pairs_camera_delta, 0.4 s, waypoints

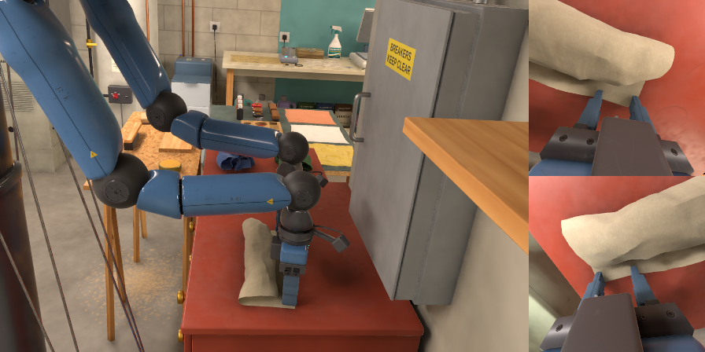R 53 231 967, -6 91 40, 12 -39 91, 49. L 49 141 1173, -6 91 40, -22 -40 89, 50. Base. Camera 1530, 6 -91 -40

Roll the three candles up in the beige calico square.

R: position x=-1 y=+5 z=+2 | L: position x=+0 y=+6 z=+2 | base forward=+0 left=+0 turn_left=+0.0
